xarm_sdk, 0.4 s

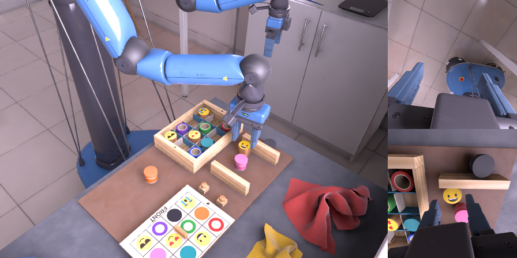R 544 -168 829, 0 0 -100, 100 -8 0, 44. L 480 300 855, 0 0 -100, 0 -100 0, 94. Base. Camera 702 -821 1490, -31 65 -69, 90 43 0
right.set_servo_cartesian([543.6, -167.8, 829.0, 180.0, -0.2, 85.2])
right.set_gripper_position(401)
left.set_servo_cartesian([480.3, 300.3, 855.2, -180.0, 0.0, 0.0])
left.set_gripper_position(850)
base.move(0.0, 0.0, 0.0)

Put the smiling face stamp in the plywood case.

right.set_servo_cartesian([544.1, -168.6, 810.5, 180.0, -0.2, 85.1])
left.set_servo_cartesian([480.7, 300.3, 855.1, -180.0, 0.0, 0.0])
base.move(0.0, -0.1, 0.0)
